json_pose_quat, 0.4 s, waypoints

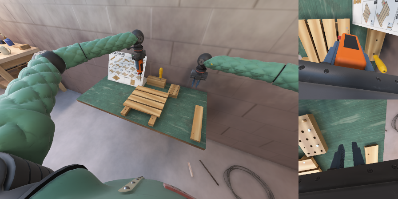R 853 -230 143, -1 -1 -100, -21 -98 1, 19. L 873 229 252, 0 -1 -100, 90 -44 1, 42. Base. Head 11 45. Camera 145 14 647, 68 13 -72, 18 -98 0
{"right": {"position": [0.853, -0.230, 0.143], "rotation": [0.003, 0.994, -0.107, -0.003], "gripper": 0.019}, "left": {"position": [0.873, 0.229, 0.252], "rotation": [0.004, 0.850, 0.527, -0.001], "gripper": 0.042}, "base": [0.000, 0.000, 0.000], "head": [0.184, 0.790]}

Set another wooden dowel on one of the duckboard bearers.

{"right": {"position": [0.916, -0.150, 0.112], "rotation": [0.002, 0.994, -0.107, 0.000]}, "left": {"position": [0.883, 0.231, 0.266], "rotation": [0.005, 0.911, 0.412, 0.001], "gripper": 0.032}, "base": [0.000, 0.000, -0.001], "head": [0.183, 0.790]}
